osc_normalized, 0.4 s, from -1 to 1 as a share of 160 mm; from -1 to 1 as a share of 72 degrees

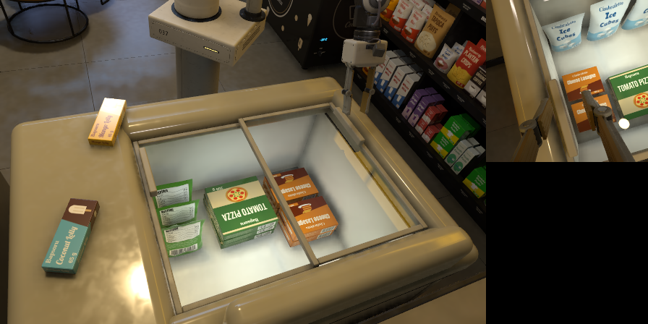R 189 600 857, 34 26 -90, 63 -78 2, 45. Camera 1054 555 1486, -63 -18 -76, -40 91 12

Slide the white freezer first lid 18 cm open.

[-0.025, 0.062, -0.014, -0.019, -0.016, 0.044, 0.38]
